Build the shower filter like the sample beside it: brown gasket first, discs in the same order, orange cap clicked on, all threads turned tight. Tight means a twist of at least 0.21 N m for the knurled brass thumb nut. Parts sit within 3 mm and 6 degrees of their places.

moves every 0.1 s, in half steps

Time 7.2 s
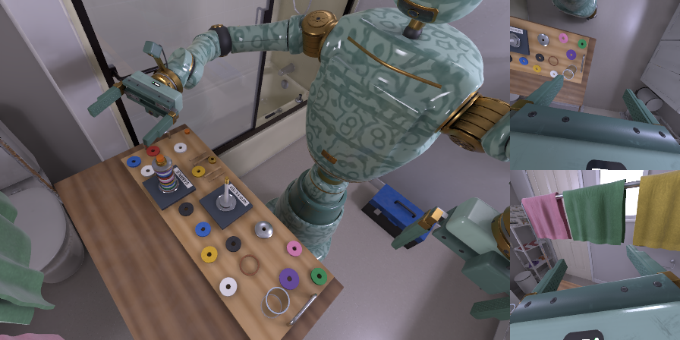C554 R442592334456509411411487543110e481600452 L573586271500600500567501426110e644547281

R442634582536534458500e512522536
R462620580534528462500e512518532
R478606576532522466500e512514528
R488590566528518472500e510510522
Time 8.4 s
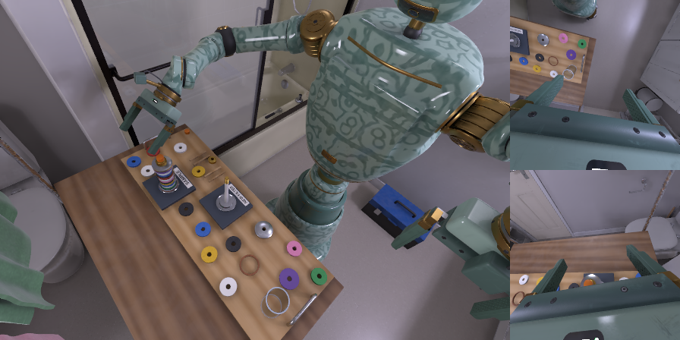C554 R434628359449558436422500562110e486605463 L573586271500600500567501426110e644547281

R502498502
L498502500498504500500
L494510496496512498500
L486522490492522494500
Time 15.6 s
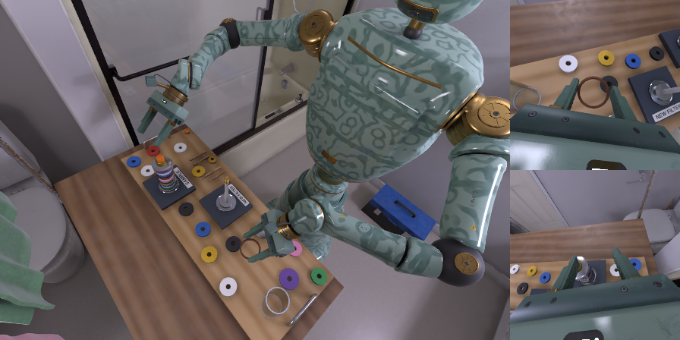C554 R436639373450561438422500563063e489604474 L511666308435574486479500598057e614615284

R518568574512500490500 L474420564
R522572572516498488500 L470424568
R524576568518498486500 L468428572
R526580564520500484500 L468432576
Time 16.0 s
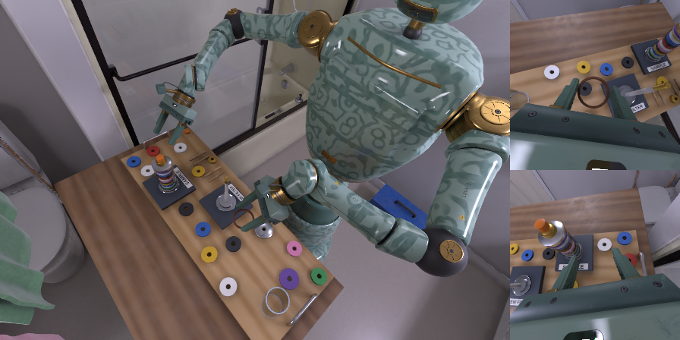C554 R441656389457572446422500562063e493599483 L505649323435574486479500598057e602609287

R526584562520500482500 L466438580
R522580558520498484500 L466446582498500502500
R520576552518498488500 L460460586
R516566544512500490500 L456484584
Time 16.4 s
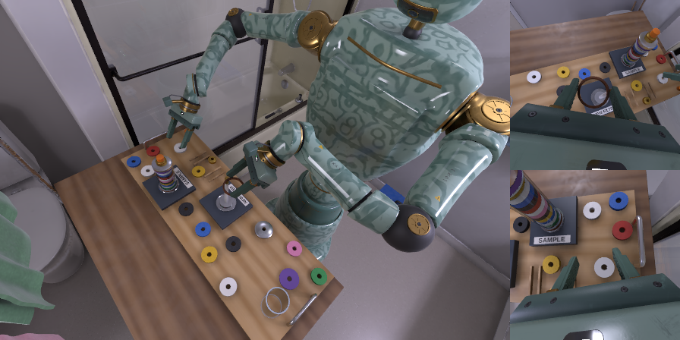C554 R446673401466583456421500561063e495599486 L496639342434574486479500598057e586604297

R510546532508500494500 L466530560
R504526522504500496500 L480574532
R502510508 L492598510
L500604500
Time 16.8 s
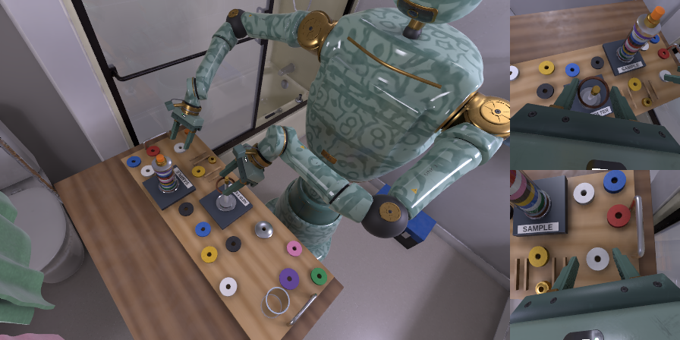C554 R447679405468585458421501561063e495600486 L492656349435574485479500598057e581611306

L502600500
L502590498
L504566498
L504540498
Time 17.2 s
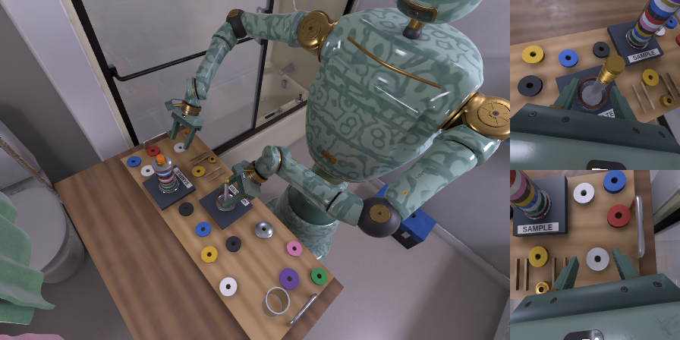C554 R447679405468585458421501561063e495600486 L492671349434574486479500598057e583619309

R502500500 L502518498
hold
L502500500
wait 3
L502504502
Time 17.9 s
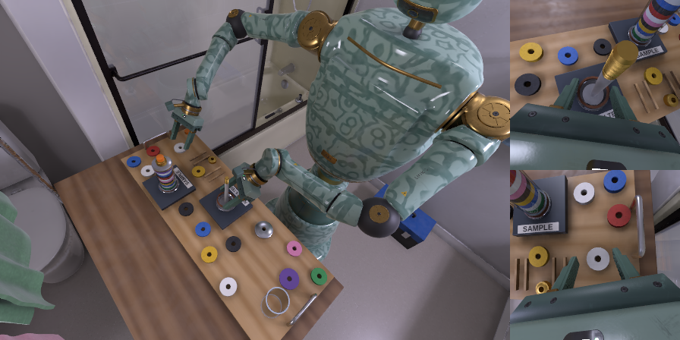C554 R447679405468585458421501561063e495600486 L493674349434574486479500598057e583620310

L502512502
L502516502
L502518502
L502516500
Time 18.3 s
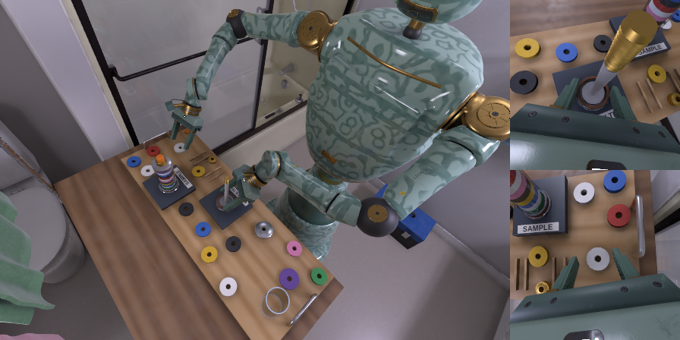C554 R447679405468585458421501561063e495600486 L493677349434574486479500598057e584622311

L502510500
hold
hold
L502502500500500498513
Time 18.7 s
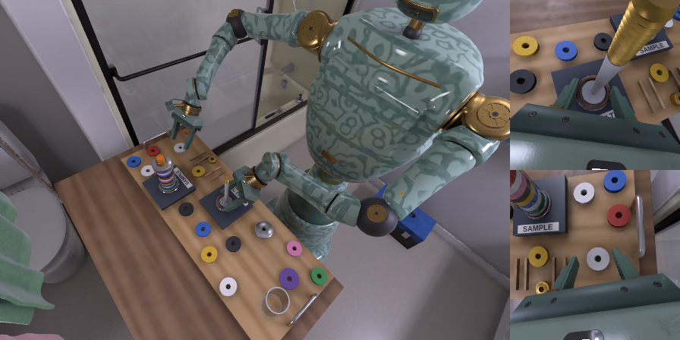C554 R447679405468585458421501561063e495600486 L493678349434574486479500598057e584622311

R500498500
hold
hold
L500498500
L500496500
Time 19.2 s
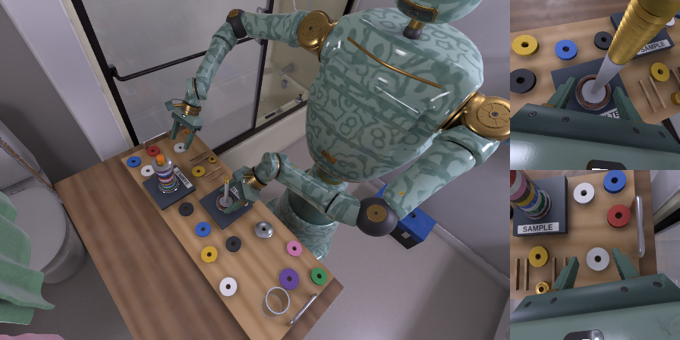C554 R447679405468585458421501561063e495600486 L493679349435574486479500598070e584622311

L506494498
L516490496
L532480488
L552470478
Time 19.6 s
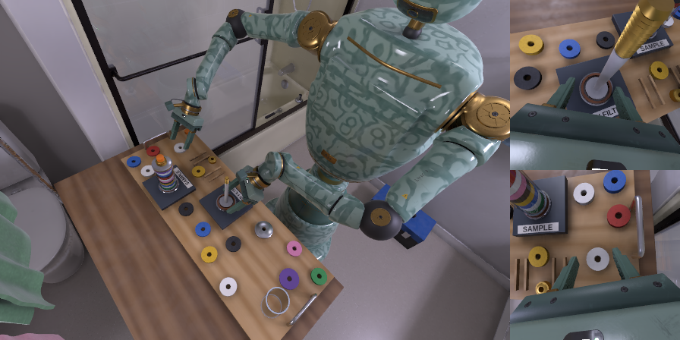C554 R447679405468585458421501561063e495600486 L497676348435574486479500598070e586622308

L570466464
L580470452
L584476444
L584486440
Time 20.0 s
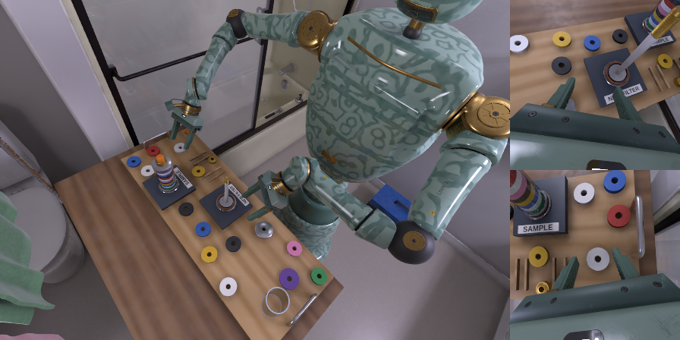C554 R447679405468585458421501561063e495600486 L513670338434574486479500598070e600620294

L584494436
L584500432
L584504434
L582508434
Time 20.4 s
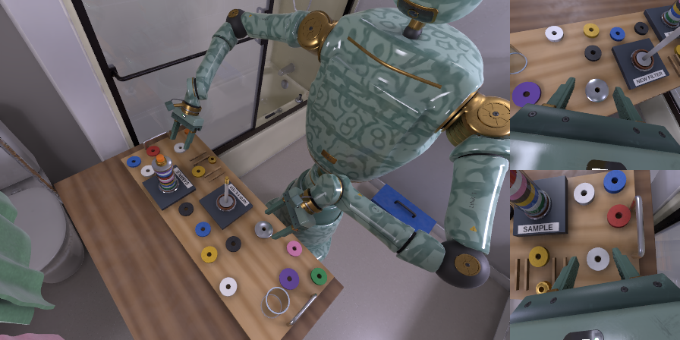C554 R447679405468585458421501561063e495600486 L529669325434574485479501598070e620616283

L582512434
L582514436502498500500
L582516436
L582518434
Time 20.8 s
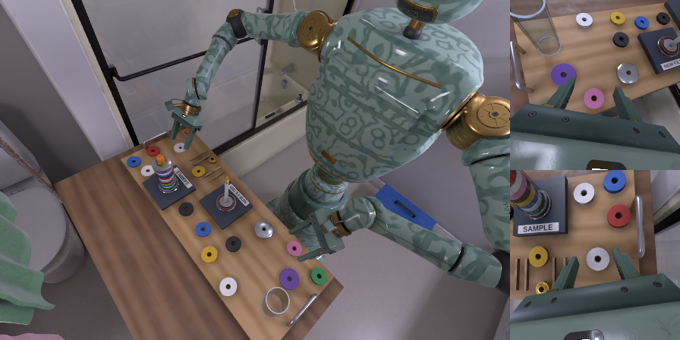C554 R447679405468585458421501561063e495600486 L549672309434574485478500598070e643610278

L574522436
L564524438
L546522448
L526518464
